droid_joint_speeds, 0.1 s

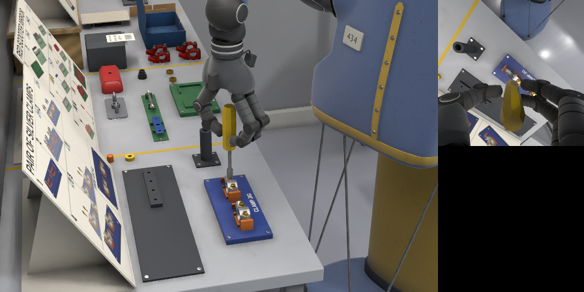R joints 129 22 -111 129 -63 25 94, 538 -12 134, -1 0 -100, -21 98 0, 29, tips 0 -26 158, 15 26 160, -15 25 160. Torso joints 515. Base. Camera 1287 977 813, -52 -70 -49, -80 60 -2

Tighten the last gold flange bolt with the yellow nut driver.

[0.05, -0.02, -0.07, 0.00, 0.07, 0.01, -1.79, 0.81, 0.000, 0.000, 0.000, 0.000, 0.000, 0.000, 0.000, 0.000, 0.000, 0.000, 0.000, 0.000, 0.00]
